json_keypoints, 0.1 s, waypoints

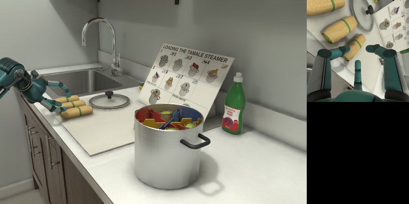R 381 -212 77, 48 -67 -57, -54 -74 41, 47, tips 0 -32 152, 28 16 153, -27 16 153. Camera -593 -561 449, 94 0 -35, 1 -100 2
{"arm": {"points": [323.5, -131.8, 146.3, 398.8, -186.8, 63.7, 362.6, -236.3, 91.0], "thumb": [0.0, -31.9, 152.4], "index": [28.0, 16.1, 152.5], "middle": [-27.2, 15.7, 152.6]}}

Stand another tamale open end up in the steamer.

{"arm": {"points": [322.0, -133.1, 111.4, 397.1, -188.4, 28.9, 361.3, -237.4, 55.8], "thumb": [0.0, -32.1, 152.5], "index": [28.0, 16.3, 152.5], "middle": [-27.7, 15.5, 152.6]}}
